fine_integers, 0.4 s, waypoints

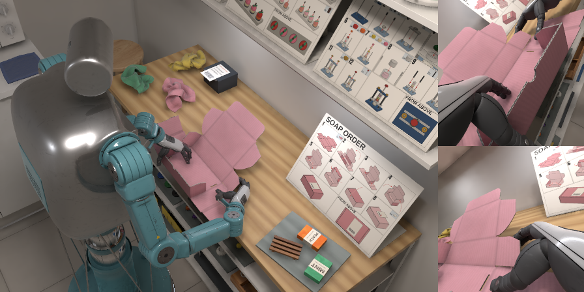R 442 -165 824, 6 90 -44, 100 -5 5, 73, tips 16 3 125, 21 91 125, 4 91 126. L 339 57 821, -6 3 -100, -92 40 7, 96, tips 16 7 123, 21 -105 124, 5 -107 125. Base. Camera -255 -1020 2170, 42 56 -72, 81 -58 2
44237,-16513,82448,-15640,-15412,-10282,7301,1559,290,12467,2079,9105,12519,447,9077,12571,33924,5683,82074,17041,-25934,-856,9600,1598,725,12322,2137,-10520,12438,452,-10692,12489,0,0,0

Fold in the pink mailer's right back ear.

39394,-9907,82812,-15634,-15392,-10299,7703,1559,90,12467,2071,9348,12612,447,9277,12571,33718,6060,81155,17008,-25615,-1401,9526,1633,663,12336,2133,-10528,12471,184,-10203,12677,8,-9,-1
